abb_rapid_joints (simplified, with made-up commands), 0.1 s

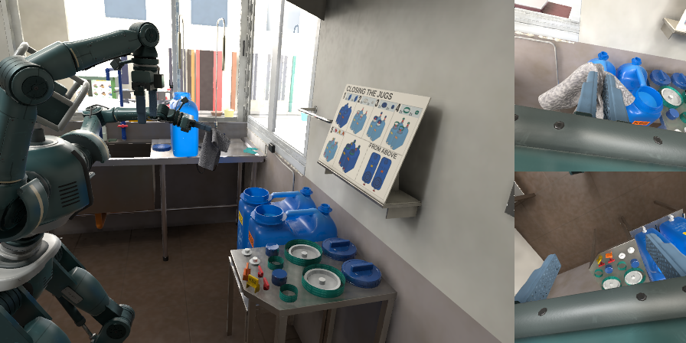R joints 162 2 -127 62 -16 108 -134, 352 -24 1316, 0 0 -100, 0 100 0, 110. L joints 48 112 -36 115 -108 29 39, 474 504 1179, 95 12 -30, 12 -99 -1, 9. Torso joints 345. Base. Camera 600 -972 1482, 7 95 -32, 100 -5 6
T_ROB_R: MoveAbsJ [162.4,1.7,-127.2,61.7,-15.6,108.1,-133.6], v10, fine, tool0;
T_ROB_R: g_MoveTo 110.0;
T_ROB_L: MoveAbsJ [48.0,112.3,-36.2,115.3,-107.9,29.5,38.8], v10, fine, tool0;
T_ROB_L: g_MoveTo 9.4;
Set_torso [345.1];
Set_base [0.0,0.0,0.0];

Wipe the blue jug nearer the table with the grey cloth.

T_ROB_L: MoveAbsJ [53.9,109.7,-52.3,117.9,-125.8,20.8,49.8], v800, fine, tool0;
T_ROB_L: g_MoveTo 5.1;
Set_base [0.1,0.1,0.0];
